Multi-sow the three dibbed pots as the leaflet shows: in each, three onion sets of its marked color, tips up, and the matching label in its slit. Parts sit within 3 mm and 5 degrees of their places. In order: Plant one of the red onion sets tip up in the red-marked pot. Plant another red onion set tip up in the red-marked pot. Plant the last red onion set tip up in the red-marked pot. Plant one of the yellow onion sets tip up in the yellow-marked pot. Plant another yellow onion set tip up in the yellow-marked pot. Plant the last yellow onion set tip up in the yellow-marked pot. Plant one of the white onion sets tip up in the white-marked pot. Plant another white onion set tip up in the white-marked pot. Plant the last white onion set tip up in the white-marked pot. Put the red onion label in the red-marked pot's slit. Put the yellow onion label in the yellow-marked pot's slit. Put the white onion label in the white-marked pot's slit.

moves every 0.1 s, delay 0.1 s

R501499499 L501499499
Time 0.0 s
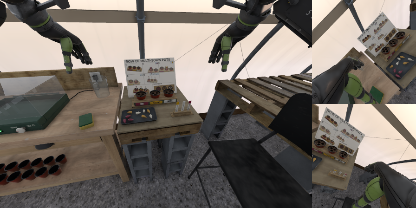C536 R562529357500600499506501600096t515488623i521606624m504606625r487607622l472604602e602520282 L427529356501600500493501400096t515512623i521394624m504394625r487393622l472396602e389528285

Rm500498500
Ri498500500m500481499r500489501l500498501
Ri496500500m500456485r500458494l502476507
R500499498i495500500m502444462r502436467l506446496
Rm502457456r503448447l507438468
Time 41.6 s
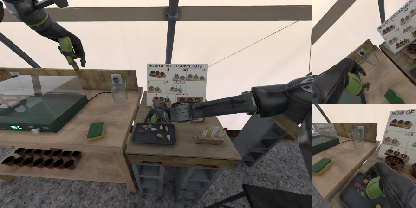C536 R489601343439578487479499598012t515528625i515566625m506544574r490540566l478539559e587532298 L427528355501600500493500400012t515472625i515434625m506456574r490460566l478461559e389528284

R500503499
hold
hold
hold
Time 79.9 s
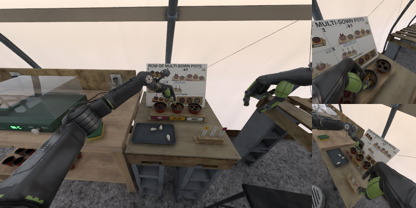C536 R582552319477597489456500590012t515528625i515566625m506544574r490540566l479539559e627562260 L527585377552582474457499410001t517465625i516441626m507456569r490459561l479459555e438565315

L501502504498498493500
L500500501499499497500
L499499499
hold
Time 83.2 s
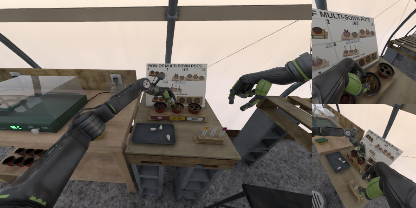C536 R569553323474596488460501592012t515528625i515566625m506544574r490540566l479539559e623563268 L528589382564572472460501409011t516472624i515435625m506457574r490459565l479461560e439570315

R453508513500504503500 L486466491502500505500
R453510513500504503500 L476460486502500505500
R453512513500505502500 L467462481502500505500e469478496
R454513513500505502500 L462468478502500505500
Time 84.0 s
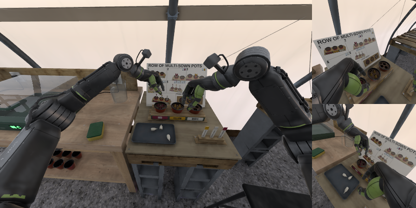C536 R530564337466593489472501596012t515528625i515566625m506544574r490540566l479539559e605567289 L505564370553581477460501408012t515472624i515434625m506457575r490460566l479461560e417556311

R462530511500505502500 L455486474502500505500
R465532510500505502500 L454487474502501506500
R470536508500504503500 L454489474502501506500
R475540507500504503500 L454490474502501506500
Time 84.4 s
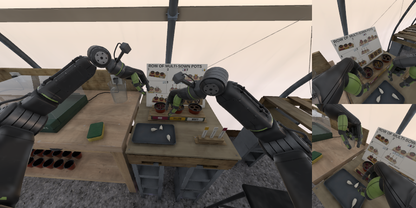C536 R516576342463592491478501598012t515528625i515566625m506544574r490540566l479539559e596573295 L489559360548586480460501408012t515472624i515434625m506457575r490460566l479461560e402553303

R481544505500504502500 L454491473502501506500
R485545503500504502500 L453492473502501505500e471497472
R492537501500504502500 L453493474501500505500e473497471
R496525500501503502500 L453494474501500506500e476498471
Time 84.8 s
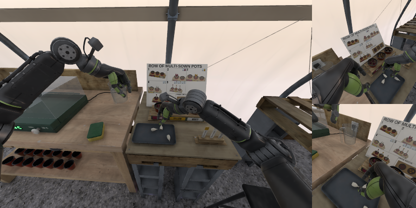C536 R506596345459591493484501599012t515528625i515566625m506544574r490540566l479539559e592585294 L466554348539591484460501408012t515472624i515434625m506457575r490460566l479461560e388552291

R499512500501502501500 L454494474502501506500
R500505499 L454496473502501506500
R500500499 L454496474502501505500
L455497475501500505500
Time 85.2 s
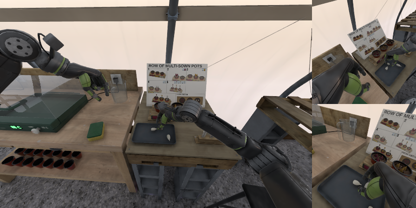C536 R505603346457590494487500599012t515528625i515566625m506544574r490540566l479539559e592589292 L449552339532594486460501408012t515472624i515434625m506457575r490460566l479461560e377552277

L464498479501500505500
L475499485501500504500
L487499492
L495500497500500501500
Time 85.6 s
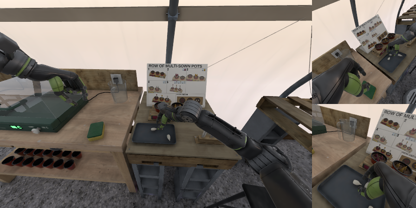C536 R505603346457590494487500599012t515528625i515566625m506544574r490540566l479539559e592589292 L431552329525596489460500408012t515472624i515434625m506457575r490460566l479461560e372552266

L498500499
hold
hold
hold
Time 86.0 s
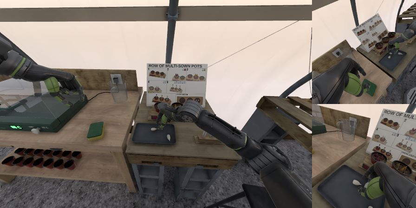C536 R505603346457590494487500599012t515528625i515566625m506544574r490540566l479539559e592589292 L429552329524596489460500408012t515472624i515434625m506457575r490460566l479461560e371552265

hold
hold
R499500499 L501500499
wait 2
R500499499
hold
R499500500
R491506502500500501500
R483513504
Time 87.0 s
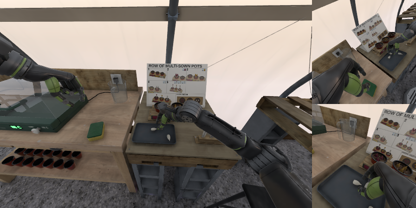C536 R505603346457590495487500599012t515528625i515566625m506544574r490540566l479539559e592589292 L429552329524596489460500408012t515472624i515434625m506457575r490460566l479461560e371552265

R486515503e490505503
R495513501
R500508500
R501505499
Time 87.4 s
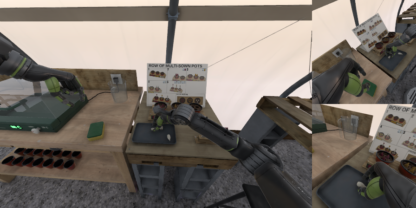C536 R500609347456590494487500599012t515528625i515566625m506544574r490540566l479539559e589591292 L429552329524596489460500408012t515472624i515434625m506457575r490460566l479461560e372552265

hold
hold
hold
Rt500506500i500490501
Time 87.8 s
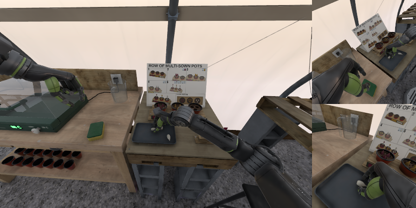C536 R500611348456590494487500599012t515528625i515566625m506544574r490540566l479539559e589592292 L429552329524596489460500408012t515472624i515434625m506457575r490460566l479461560e371552265

hold
Rt500506500i500494500
Rt500505500i501496499
Rt500503499i501493498
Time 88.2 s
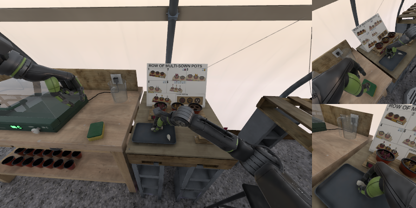C536 R500611348456590494487500599004t515532625i516559626m506544574r490540566l479539559e589592292 L429552329524596489460500408012t515472624i515434625m506457575r490460566l479461560e371552265

Rt500504498i501491498m500500497r500500498l500500498
Rt500505498r500500497
Rt501506498m500500497l500500497
Ri501495499m500500497r500501497
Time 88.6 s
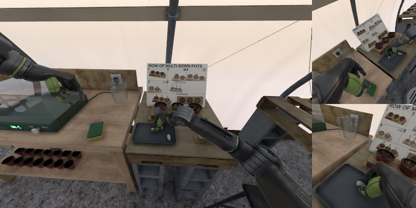C536 R500611348456590494487500599003t515532625i516556626m506544572r490540564l479539557e589592292 L429552329524596489460500408012t515472624i515434625m506457575r490460566l479461560e371552265

Rl500501498
hold
hold
hold
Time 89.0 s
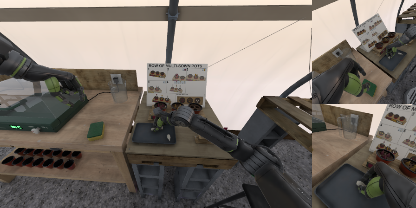C536 R500611348456590494487500599003t515532624i516557627m506544569r490541561l478540555e589592292 L429552329524596489460500408012t515472624i515434625m506457575r490460566l479461560e371552265

R500500499
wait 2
R500494499
R500488499500500499500
R500483500501500495500
R501481501501499489500
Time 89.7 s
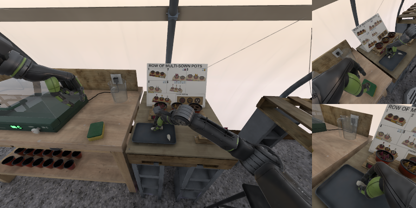C536 R500609348457590494487500599003t515532624i516557627m506544569r490541561l478540555e588591293 L429552329524596489460500408012t515472624i515434625m506457575r490460566l479461560e371552265

R506477503502499485500
R512474505503498483500
R518475508503498482500
R521479510503498481500
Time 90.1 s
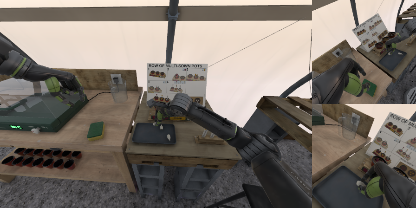C536 R504600349475597496486500599003t515533624i516557627m506544569r490541561l478540555e585581299 L429552329524596489460500408012t515472624i515434625m506457575r490460566l479461560e371552265

R523483511503498481500
R525486512503499482500
R526488512504499482500
R527490512504498482500
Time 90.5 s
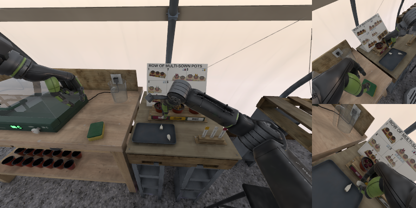C536 R513593354500600499483501599003t515533624i516557627m506544569r490541561l478540555e584570302 L429552329524596489460500408012t515472624i515434625m506457575r490460566l479461560e371552265

R527491512504498482500
R527493513504498482500e501483501
R527494513504499482500e503482500
R527495513504499482500e504487499
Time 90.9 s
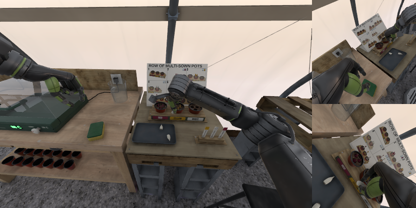C536 R526589360526596505481500598003t515533624i516557627m506544569r490541561l478540555e585562303 L429552329524596489460500408012t515472624i515434625m506457575r490460566l479461560e371552265

R527496512505498482500
R527497512505498482500
R528498513505498482500
R528500513504498482500
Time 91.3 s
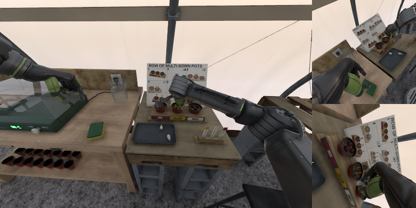C536 R540587366553584512478500598003t515533624i516557627m506544569r490541561l478540555e587557302 L429552329524596489460500408012t515472624i515434625m506457575r490460566l479461560e371552265

R528500512505498482500
R528501512505498482500
R528502512505498482500
R527504512505498483500
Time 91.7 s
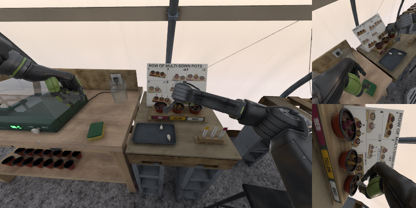C536 R552587372571568518475500597003t515533624i516557627m506544569r490541561l478540555e589556301 L429552329524596489460500408012t515472624i515434625m506457575r490460566l479461560e371552265

R521505509505499485500e504500498
R514506506504499488500
R506503503503499493500
R503501500t502505499i501493498m500500499r500500499
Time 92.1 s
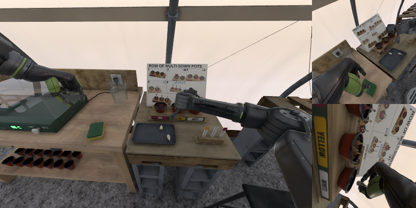C536 R563588377585546524473500596003t515533624i516557627m506544569r490541561l478540555e591556300 L429552329524596489460500408012t515472624i515434625m506457575r490460566l479461560e371552265

hold
R500499499500500500500
hold
hold
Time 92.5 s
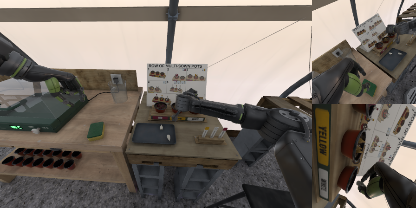C536 R564589377586544524473500596003t516532625i516556626m506544568r490541560l478540555e591557300 L429552329524596489460500408012t515472624i515434625m506457575r490460566l479461560e371552265

R498506499499500500500
R496513499
R497513499499500500500
R499510499
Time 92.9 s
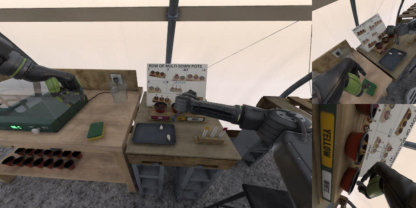C536 R563592377586544524473501596003t516532625i516556626m506544568r490541560l478540555e590558301 L429552329524596489460500408012t515472624i515434625m506457575r490460566l479461560e371552265

R500507499
R500506498
R500503499
R500501499
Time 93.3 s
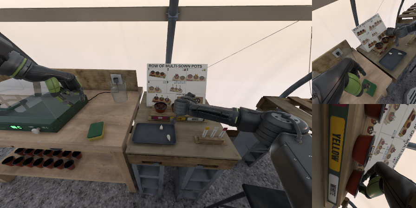C536 R563596377587544524473502596003t516532625i516556626m506544568r490541560l478540555e590560301 L429552329524596489460500408012t515472624i515434625m506457575r490460566l479461560e371552265

hold
Rt499506499
hold
hold
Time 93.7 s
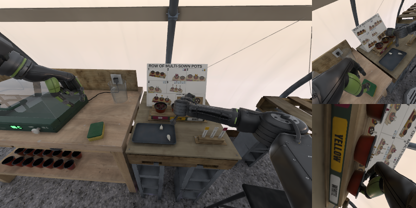C536 R563596377587544524473502596003t516532625i516556626m506544568r490541560l478540555e590561301 L429552329524596489460500408012t515472624i515434625m506457575r490460566l479461560e371552265

Rt500503499i500497499
Rt501500500i500499500
Rt501498500i500502500
Rt501496500i500504500
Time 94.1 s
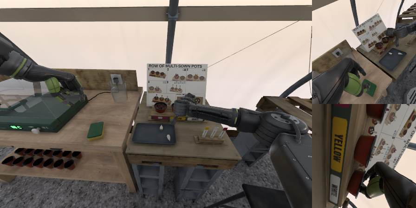C536 R563596377586544524473502596004t515531625i516557626m506544568r490541560l478540555e590561301 L429552329524596489460500408012t515472624i515434625m506457575r490460566l479461560e371552265

Rt500493500i499510499m500500502r500500501l500500501
Rt500495499i499509499m500499503r500500502l500499502
Rt499500499i499505499m500499504r500499503l501499503
Rt499503500r500499503l501499503
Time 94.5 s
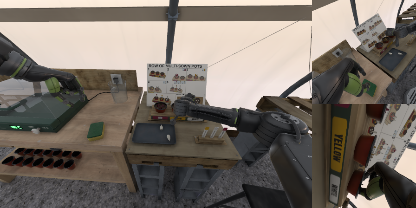C536 R563596377587544524473502596013t516525625i516563625m506544570r490541561l478540556e590561301 L429552329524596489460500408012t515472624i515434625m506457575r490460566l479461560e371552265

R500498500i499502500m500500502r500500502
R500494499m500501502r500500502l500500502
R500489499t500501500r500500502l500500501
R500484499
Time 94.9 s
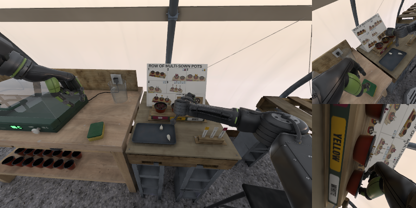C536 R563595377586544524473502596011t515528625i515565625m506543573r490540565l479539559e590560301 L429552329524596489460500408012t515472624i515434625m506457575r490460566l479461560e371552265

R498485496500497500500t500499499i500501500
R494489490500492502500e511492495
R489492484499487503500t500499500
R484494478499484503500
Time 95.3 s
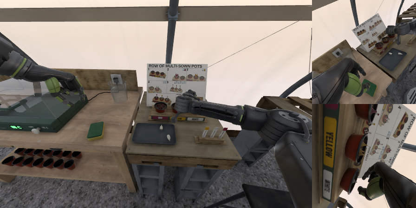C536 R562590376584545529467501594012t515528624i515566625m506544574r490540566l479539559e593557299 L429552329524596489460500408012t515472624i515434625m506457575r490460566l479461560e371553264

R480497474498483503500
R479498474498482503500 L500499499
R479498474498482503500
R480499474497482503500
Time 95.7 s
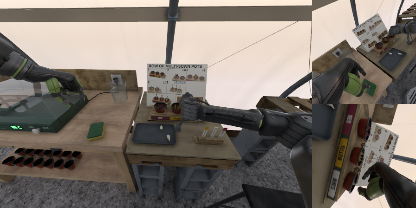C536 R554589368574549545447501585012t515527624i515566625m506544574r490540566l479539559e601556294 L429552329524596489460500408012t515472624i515434625m506457575r490460566l479461560e371553265

R480501474497482503500e515497488
R479502474497482503500
R479501475497482503500
R480502475496482503500
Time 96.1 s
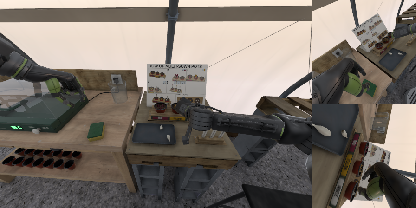C536 R544589358557554562426501567012t515527624i515566625m506544574r490540566l479539559e607556289 L429552329524596489460500408012t515472624i515434625m506457575r490460566l479461560e371553265

R480503475496482502500
R480504475496482502500
R480506476496482502500
R480507476496482502500
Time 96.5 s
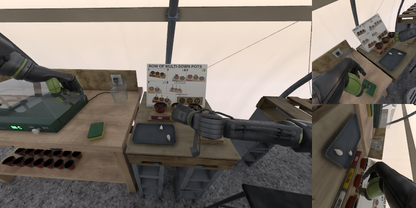C536 R533591347534560572409501542012t515527624i515566625m506544574r490540566l479539559e612556285 L429552329524596489460500408012t515472624i515434625m506457575r490460566l479461560e371553265

R480508477496482501500
R481510477496482501500
R482514479496482501500
R484518481496482500500
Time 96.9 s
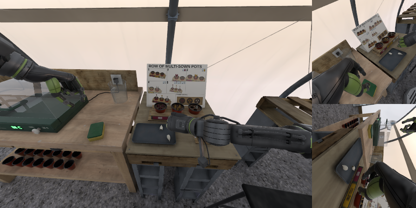C536 R524595338513565575401500516012t515527624i515566625m506544574r490540566l479539559e615557282 L429552329524596489460500408012t515472624i515434625m506457575r490460566l479461560e371553265

R489518486496483500500e504498497
R494516492497486500500e504495497
R498511497498490500500
R499505498
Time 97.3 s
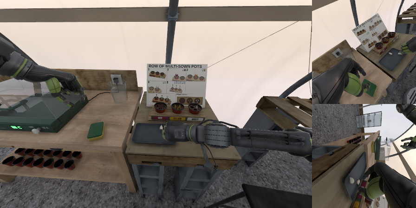C536 R518602332494568573400500492012t515527624i515566625m506544574r490540566l479539559e616557280 L429552329524596489460500408012t515472624i515434625m506457575r490460566l479461560e371553265

hold
R499500499500499500500
hold
hold
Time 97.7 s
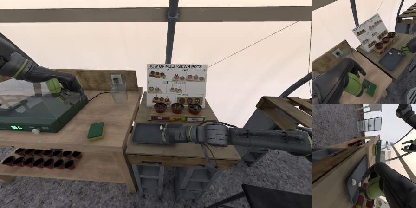C536 R518604331491569572401500487012t515527624i515566625m506544574r490540566l479539559e616557280 L429553329524596489460500408012t515472624i515434625m506457575r490460566l479461560e371553265

hold
R499507499499501500500
R499514499
R499515499
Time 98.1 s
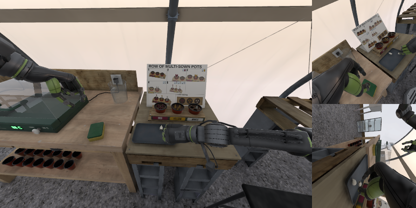C536 R518606331491570571401500487012t515527624i515566625m506544574r490540566l479539559e616557280 L429553329524596489460500408012t515472624i515434625m506457575r490460566l479461560e371553265

R499513499
R499509499
R499505499
hold
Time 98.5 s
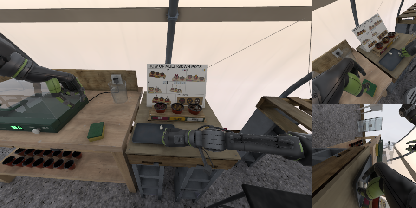C536 R518611331491570571401500487012t515527624i515566625m506544574r490540566l479539559e616562280 L429553329524596489460500408012t515472624i515434625m506457575r490460566l479461560e371553265

hold
Rt500505500i500495500
Ri501490500
Rt500505500
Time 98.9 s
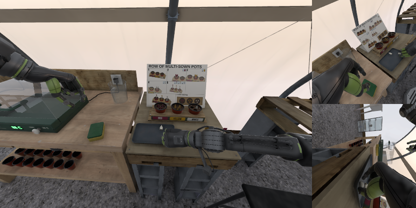C536 R518612331491570571401500487011t515528624i515566625m506544574r490540566l479539559e616562280 L429553329524596489460500408012t515472624i515434625m506457575r490460566l479461560e371553265

Rt500505500i501495500
Rt500501500i500499500
Rt500504499i500496499m500500499r500500499l500500499
Rm500500497r500500497l500500498
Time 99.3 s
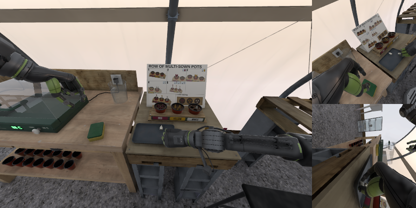C536 R518612331491570571401500487004t515532625i516559626m506544574r490540566l479539559e616562280 L429553329524596489460500408012t515472624i515434625m506457575r490460566l479461560e371553265

Rt501506498i501494498
Rm500500497r500500497l501500497
Ri501495499m500500497r500501498
Rr500501498l500501498
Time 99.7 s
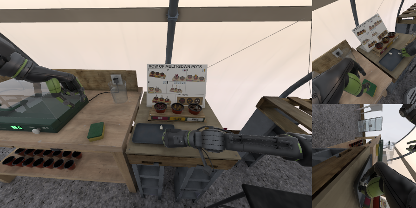C536 R518612331491570571401500487003t515533624i516557625m506544571r490540563l479539557e616562280 L429553329524596489460500408012t515472624i515434625m506457575r490460566l479461560e371553265

hold
R500494499
R500489499499501500500
R499487499496504500500
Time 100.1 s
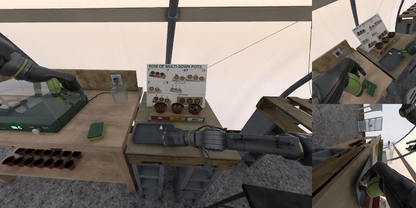C536 R518611331491570571401500487002t515533624i516558626m506544569r490541561l478540555e616561280 L429553329524596489460500408012t515472624i515434625m506457575r490460566l479461560e371553265

R498487500493508499500
R499484503491512499500
R502481505489515500500
R504481507488515500500
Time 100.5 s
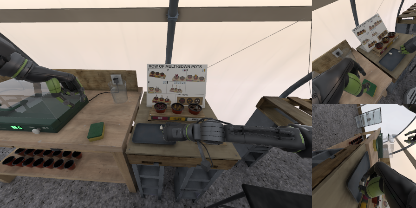C536 R518605332501578563400500501002t515533624i516558626m506544569r490541561l478540555e614557283 L429553329524596489460500408012t515472624i515434625m506457575r490460566l479461560e371553265

R505482509488515501500
R506483510488515502500
R508485511489515502500e495485503
R509487513489515503500
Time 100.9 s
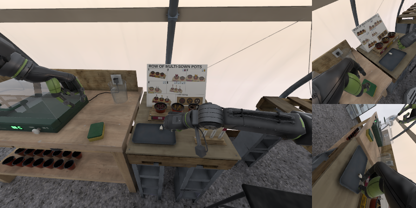C536 R521598336511588546403500524002t515533624i516558626m506544569r490541561l478540555e611551285 L429552329524596489460500408012t515472624i515434625m506457575r490460566l479461560e371553265

R510488514489515503500
R511488514489514504500
R511490514490514505500
R512491514490515506500
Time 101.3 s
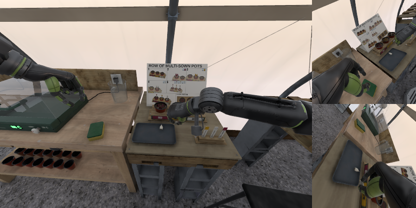C536 R526593341514595528410500544002t515533624i516558626m506544569r490541561l478540555e610546286 L429552329524596489460500408012t515472624i515434625m506457575r490460566l479461560e371552265

R512492515490515506500
R512493515490515506500
R512494515491515507500
R513494515492515508500
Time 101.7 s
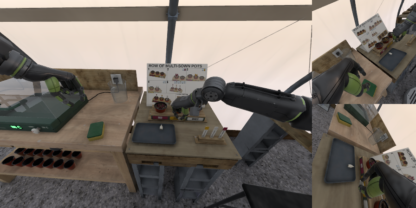C536 R531590347509599510423501563002t515533624i516558626m506544569r490541561l478540555e609545286 L429552329524596489460500408012t515472624i515434625m506457575r490460566l479461560e371552265

R514494515492515508500
R514495515492515508500
R513495515493514509500t501504499m500500499e501500499
R514496514494514510500
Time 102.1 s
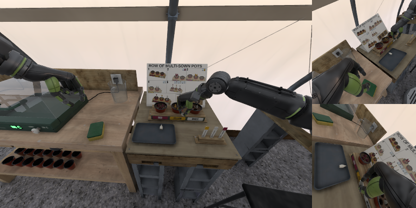C536 R537588354497600497439501579002t515533624i516558626m506544569r490541561l478540555e610546286 L429552329524596489460500408012t515472624i515434625m506457575r490460566l479461560e371552265

R514496514494515510500
R514497514494515510500
R514497514495515510500
R514498514496515511500
